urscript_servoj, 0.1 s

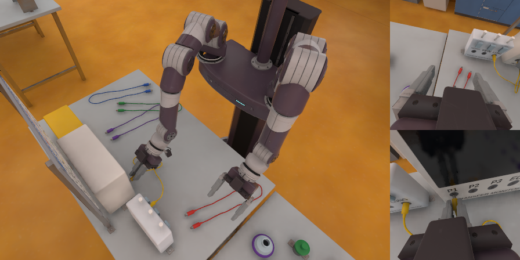R joints -21 55 32 76 31 -35 -11, 610 -43 71, 77 -1 -64, -2 -100 0, 14. L joints 23 21 37 116 -25 -43 3, 476 293 183, 74 0 -68, 0 -100 0, 94. Torso joints 775. Base. Camera 745 424 966, -42 -42 -80, -73 68 2
servoj([-0.3743, 0.9637, 0.5526, 1.3225, 0.5363, -0.6086, -0.1960]) # right
rq_move(218) # right
servoj([0.3944, 0.3658, 0.6492, 2.0310, -0.4335, -0.7436, 0.0584]) # left
rq_move(0) # left
set_torso([0.775])
set_base([0.000, 0.000, 0.0000])

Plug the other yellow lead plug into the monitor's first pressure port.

servoj([-0.3697, 0.9790, 0.5374, 1.3039, 0.5431, -0.5909, -0.2097]) # right
rq_move(254) # right
